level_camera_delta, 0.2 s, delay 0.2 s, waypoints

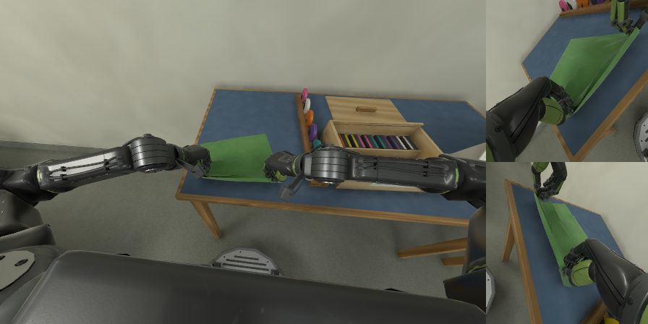R 99 464 270, 1 100 5, -63 -4 78, 0, tips 14 45 121, 21 56 124, 4 57 124, -12 53 122, -28 55 109. L -133 463 296, 1 100 -2, -43 -2 -90, 0, tips 15 -41 122, 21 -55 125, 4 -55 125, -12 -51 122, -27 -54 109. Base. Camera 519, 0 81 59, 100 0 0

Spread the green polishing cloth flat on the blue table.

R496531463494500501501t503509496i500493498m500498499r500501500l500502500 L496532464481500502500t502488495i499508497m500504498r500500500l499499500 B500500500
